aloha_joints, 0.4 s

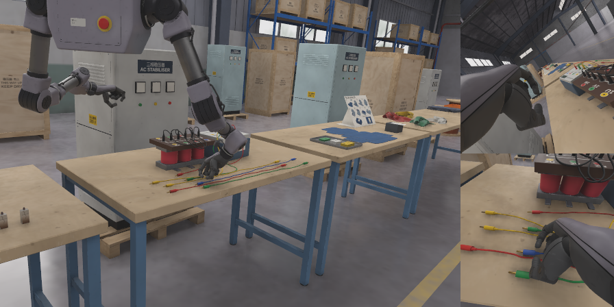R joints -10 25 80 64 -72 -46, 264 -326 24, -44 25 -86, 74 64 -19, 9, tips 15 29 108, 22 64 109, 5 43 74, -11 40 65, -27 38 59. L joints -3 13 112 63 -51 -45, 512 171 285, 43 -43 -80, -61 51 -60, 10, tips 15 -29 108, 22 -64 109, 5 -44 75, -11 -40 66, -27 -37 59. Torso joints 710. Base. Camera -1229 -610 552, 96 12 -26, 14 -99 7
[-0.046, 0.226, 1.963, 1.092, -0.885, -0.786, 0.10, 0.015, -0.029, 0.108, 0.022, -0.064, 0.109, 0.005, -0.044, 0.075, -0.011, -0.040, 0.066, -0.027, -0.037, 0.059, -0.173, 0.435, 1.390, 1.124, -1.256, -0.806, 0.10, 0.015, 0.029, 0.108, 0.022, 0.064, 0.109, 0.005, 0.043, 0.074, -0.011, 0.040, 0.065, -0.027, 0.038, 0.059, 0.710, 0.000, 0.000, 0.000]

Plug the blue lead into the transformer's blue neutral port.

[-0.045, 0.224, 1.963, 1.091, -0.886, -0.787, 0.11, 0.015, -0.029, 0.108, 0.023, -0.064, 0.109, 0.005, -0.044, 0.075, -0.011, -0.040, 0.067, -0.028, -0.037, 0.059, -0.148, 0.382, 1.316, 1.085, -1.230, -0.854, 0.10, 0.015, 0.029, 0.108, 0.023, 0.064, 0.109, 0.005, 0.043, 0.074, -0.012, 0.040, 0.066, -0.027, 0.038, 0.059, 0.710, 0.000, 0.000, 0.000]
